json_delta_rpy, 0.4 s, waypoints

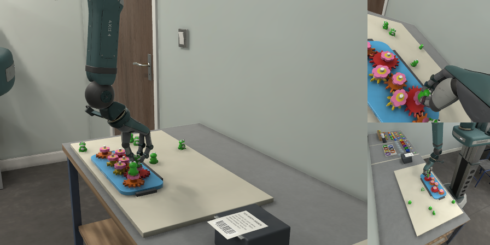R 458 149 84, 0 0 -100, 95 32 0, 9, tips 16 33 124, 24 56 125, 6 58 124. Base. Camera 212 -945 503, 32 91 -27, 94 -34 0

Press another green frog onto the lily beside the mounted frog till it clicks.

{"arm": {"position": {"x": 0.2, "y": 0.2, "z": 1.5}, "rotation": {"roll": -0.1, "pitch": -0.1, "yaw": -0.2}, "grip": 0.27, "thumb": {"thumb_x": 0.3, "thumb_y": -11.1, "thumb_z": 0.2}, "index": {"index_x": 0.7, "index_y": 10.8, "index_z": 0.1}, "middle": {"middle_x": 0.0, "middle_y": 11.1, "middle_z": 0.4}}, "base": {"forward": 0.7, "left": 0.0, "turn_left": 0.0}}
